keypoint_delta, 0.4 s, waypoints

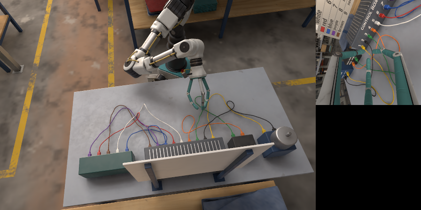R 165 898 482, 11 61 -78, -9 79 61, 28, tips 0 -20 200, 18 10 199, -17 10 199. Base. Camera 1039, -5 87 49, 100 6 0

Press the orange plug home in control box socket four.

R470480450499503503501497497i500500500m499501500 B500500500
